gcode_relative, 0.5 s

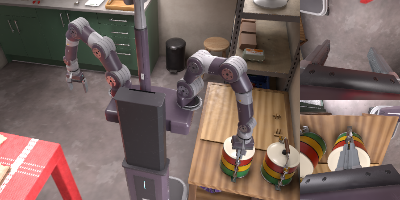R -80 -470 222, 0 0 -100, -21 98 0, 3. L 172 528 267, 0 0 -100, 0 100 0, 94. Base. Camera -1029 -344 1396, 71 24 -67, 28 -96 -5

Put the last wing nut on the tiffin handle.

T1 G91 G1 X-0.5 Y-1.7 Z-5.4 A0.0 B0.0 C0.0 S0.0
